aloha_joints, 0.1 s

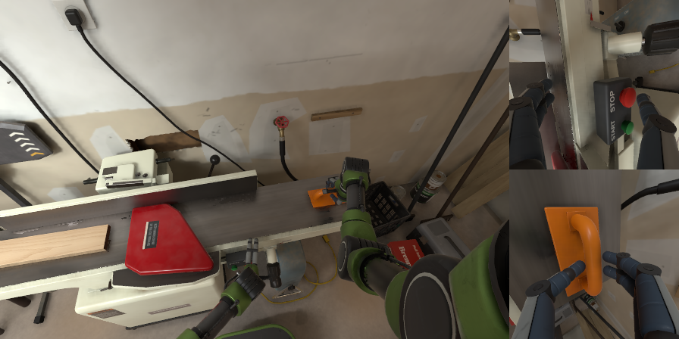R joints 25 22 63 -3 -92 -25, 606 -438 60, 53 1 -85, 85 1 53, 24, tips 0 -21 145, 12 21 146, -12 20 146. L joints -51 -4 76 -10 -60 41, 420 -65 -17, 79 -20 -58, -56 15 -82, 123, tips 0 73 146, 12 -67 147, -12 -67 147. Torso joints 749. Base. Camera 108 -16 947, 60 -11 -79, -18 -98 0
[-0.897, -0.078, 1.328, -0.182, -1.051, 0.722, 0.97, 0.000, 0.073, 0.146, 0.012, -0.067, 0.147, -0.012, -0.067, 0.147, 0.436, 0.384, 1.095, -0.059, -1.602, -0.445, 0.19, 0.000, -0.021, 0.145, 0.012, 0.021, 0.146, -0.012, 0.020, 0.146, 0.749, 0.000, 0.000, 0.000]

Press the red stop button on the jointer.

[-0.913, -0.132, 1.574, -0.182, -1.245, 0.689, 0.90, 0.000, 0.067, 0.147, 0.012, -0.064, 0.147, -0.012, -0.064, 0.147, 0.438, 0.379, 1.109, -0.059, -1.611, -0.447, 0.31, 0.000, -0.030, 0.145, 0.012, 0.027, 0.146, -0.012, 0.027, 0.146, 0.749, 0.000, 0.000, 0.000]
